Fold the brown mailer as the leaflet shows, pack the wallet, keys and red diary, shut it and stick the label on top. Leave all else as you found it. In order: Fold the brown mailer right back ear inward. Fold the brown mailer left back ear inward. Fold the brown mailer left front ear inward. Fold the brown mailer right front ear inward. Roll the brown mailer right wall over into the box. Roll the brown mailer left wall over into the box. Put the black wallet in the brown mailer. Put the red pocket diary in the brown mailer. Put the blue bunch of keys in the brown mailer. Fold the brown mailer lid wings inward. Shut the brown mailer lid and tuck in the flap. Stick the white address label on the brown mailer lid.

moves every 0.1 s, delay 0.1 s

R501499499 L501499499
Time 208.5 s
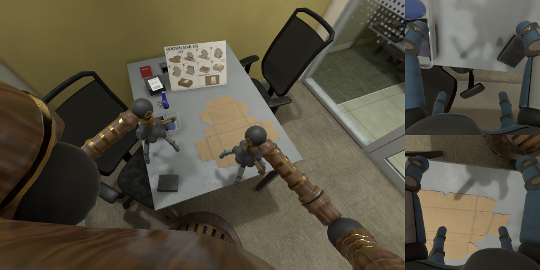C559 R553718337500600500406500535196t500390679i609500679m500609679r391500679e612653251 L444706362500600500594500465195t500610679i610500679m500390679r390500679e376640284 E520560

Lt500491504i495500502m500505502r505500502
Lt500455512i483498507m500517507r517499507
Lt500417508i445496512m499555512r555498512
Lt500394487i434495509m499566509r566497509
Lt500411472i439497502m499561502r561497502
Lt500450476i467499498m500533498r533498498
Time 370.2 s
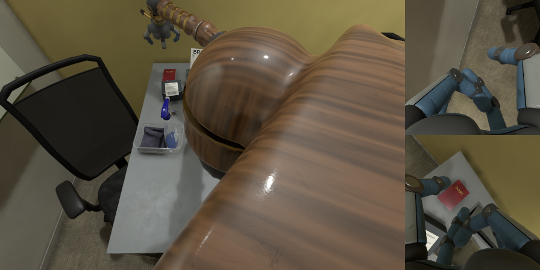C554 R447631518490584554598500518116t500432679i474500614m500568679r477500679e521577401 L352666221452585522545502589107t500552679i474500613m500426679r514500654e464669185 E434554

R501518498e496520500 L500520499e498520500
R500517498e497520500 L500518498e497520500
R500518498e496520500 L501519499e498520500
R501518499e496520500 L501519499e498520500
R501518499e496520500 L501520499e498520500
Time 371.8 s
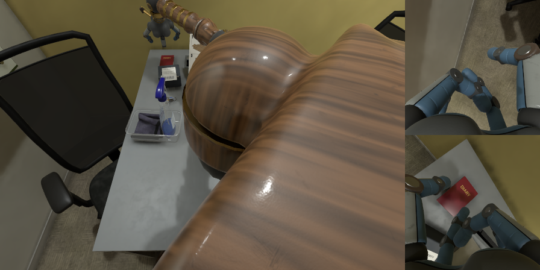C554 R447629519490584554598500519116t500432679i474500614m500568679r477500679e521577401 L352664221452585522545502589107t500552679i474500613m500426679r514500654e462671185 E434554

Rr508500500
Rr517500491
Rr517500491
Rr516500490
Rr515500489
Rr515500489
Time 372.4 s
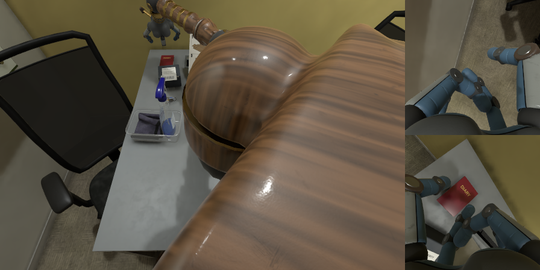C554 R447629518490584554598500519116t500432679i474500614m500568679r495500670e521577401 L352664221452585522545502589107t500552679i474500613m500426679r514500654e462671185 E434554

Rr514500488
Rr511500489
hold
Rr504500495
hold
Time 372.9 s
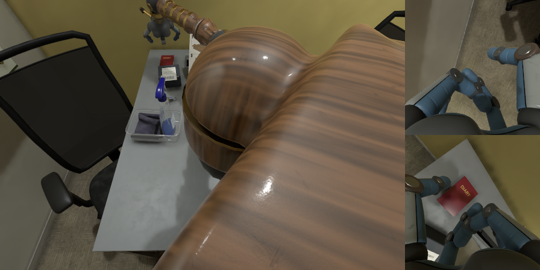C554 R447629518490584554598500519116t500432679i475500613m500568679r513500655e521577401 L352664221452585522545502589107t500552679i474500613m500426679r514500654e462671185 E434554

hold
hold
R500498498
hold
R500498499
R500498499
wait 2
R501513499499501500500
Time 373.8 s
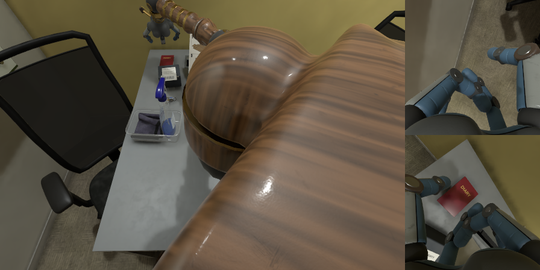C554 R447629518490584554598500519116t500432679i475500613m500568679r514500654e521577401 L352664221452585522545502589107t500552679i474500613m500426679r514500654e463671185 E434554

R500529500498502500500
R499536501498502500500
R500534501499502500500e487512497
R501534500499502500500e486512497
R501533500499502500500e483512497
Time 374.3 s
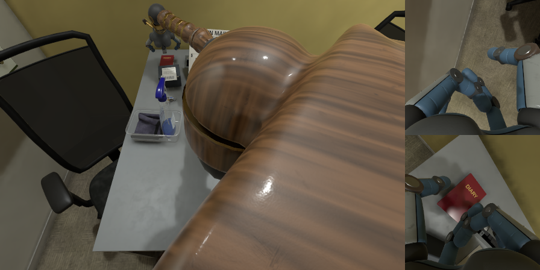C554 R447645519492586551599500515116t500432679i475500613m500568679r514500654e516583400 L352664221452585522545502589107t500552679i474500613m500426679r514500654e463671185 E434554

R500531500499502500500e480511498
R500526502499502500500e480508496
R500519501e483506497
R501513501
R500510501
